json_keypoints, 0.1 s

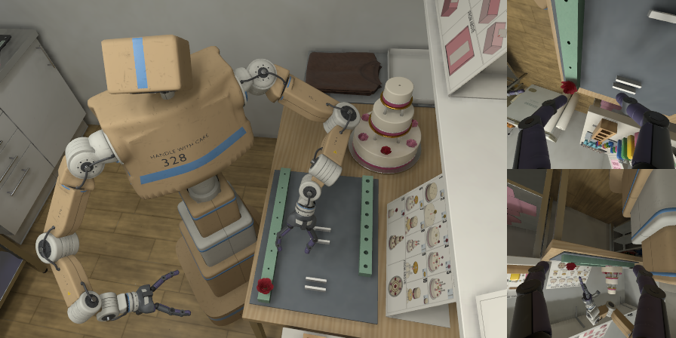R 314 -240 68, 11 86 -50, -99 13 0, 126, tips 0 -74 146, 0 74 147. L 409 150 143, 27 -45 -85, 47 83 -30, 76, tips 0 46 146, 0 -46 147. Base. Camera 863 -104 1322, -55 20 -81, 48 87 -11
{"right": {"points": [300.9, -343.2, 127.9, 386.7, -249.3, 68.1, 241.7, -230.8, 67.7], "thumb": [0.0, -74.4, 146.1], "index": [0.0, 73.7, 146.7]}, "left": {"points": [377.3, 203.8, 245.5, 431.4, 189.5, 129.1, 386.8, 109.9, 157.4], "thumb": [0.0, 46.3, 146.3], "index": [0.0, -45.8, 146.6]}, "base": [0.0, 0.0, 0.000]}

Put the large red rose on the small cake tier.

{"right": {"points": [301.0, -343.4, 127.8, 386.7, -249.5, 68.0, 241.7, -231.1, 67.7], "index": [0.0, 73.6, 146.8]}, "left": {"points": [387.8, 168.7, 243.4, 447.1, 148.4, 130.5, 389.4, 75.8, 153.7], "thumb": [0.0, 46.2, 146.3], "index": [0.0, -46.1, 146.6]}, "base": [0.1, -0.1, 0.000]}
